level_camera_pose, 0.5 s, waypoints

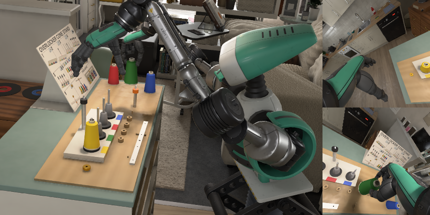R -77 518 1496, 1 100 1, -93 0 36, 21, tips 15 21 124, 15 69 125, 6 45 63, -10 43 56, -22 42 51. L -132 375 997, 0 100 0, 99 0 15, 96, tips 15 12 123, 21 -106 124, 4 -106 125, -13 -107 122, -28 -104 102. Base. Camera 1627, 3 43 90, 100 -8 0
R481630624501600501407500536021t500500500i500500500m500500500r500500500l500500500 L467594499500600500599500515096t500500500i500500500m500500500r500500500l500500500 B500500500

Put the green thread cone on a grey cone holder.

R461628580500600500400500505005t502522494i503479493r500499500l501500500
